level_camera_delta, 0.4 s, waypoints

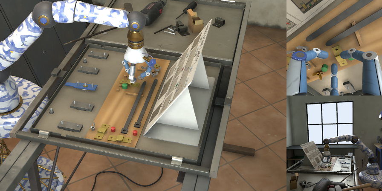R -15 1088 1541, 1 100 0, -97 1 -25, 34, tips 0 -25 133, 22 13 132, -22 13 133. Base. Camera 2024, 1 61 80, 100 -1 0

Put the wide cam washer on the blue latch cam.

R505495509500458500500t500500500i500500500m501500500
